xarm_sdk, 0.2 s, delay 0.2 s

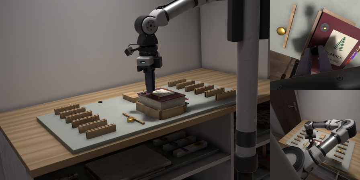R 537 299 110, 0 0 -100, 84 -55 0, 16. Base. Camera -604 544 418, 95 -16 -26, -18 -98 -8
arm.set_servo_cartesian([537.2, 299.4, 110.4, -179.8, 0.0, 56.6])
arm.set_gripper_position(123)
base.move(0.0, 0.0, 0.0)

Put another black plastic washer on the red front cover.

arm.set_servo_cartesian([537.4, 299.1, 93.2, -179.9, 0.0, 56.6])
arm.set_gripper_position(0)
base.move(-0.1, 0.1, 0.0)
